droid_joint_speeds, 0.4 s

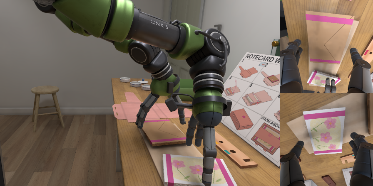R joints 8 -9 85 -35 -94 -62, 341 -322 59, 1 1 -100, 55 84 1, 124, tips 0 -71 145, 12 70 147, -12 70 147. L joints -53 7 67 -34 -47 -122, 385 -116 54, -1 0 -100, 97 -23 -1, 126, tips 0 74 146, 12 -73 147, -12 -73 147. Torso joints 816. Base. Camera 19 -603 307, 48 83 -26, 87 -49 5

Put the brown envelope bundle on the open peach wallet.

[-0.01, 0.05, -0.21, 0.00, 0.12, 0.09, 0.12, 0.000, 0.020, 0.005, 0.000, -0.012, 0.004, 0.000, -0.012, 0.004, 0.00, 0.05, -0.18, -0.09, 0.11, 0.12, 0.09, 0.000, -0.022, 0.009, 0.000, 0.016, 0.006, 0.000, 0.016, 0.006, 0.000, 0.000, 0.000, 0.000]
